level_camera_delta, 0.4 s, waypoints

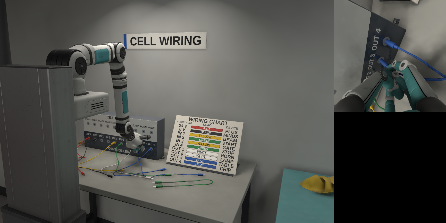R -160 570 1611, 30 71 63, -78 57 -27, 16, tips 0 28 99, 5 -2 141, -7 -11 121, -5 4 141, -26 -8 109. Base. Camera 643, 0 20 98, 100 -1 0

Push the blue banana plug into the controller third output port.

R498502496501500500501t500499501i489502492m498498497r505490493l500500500 B500500500
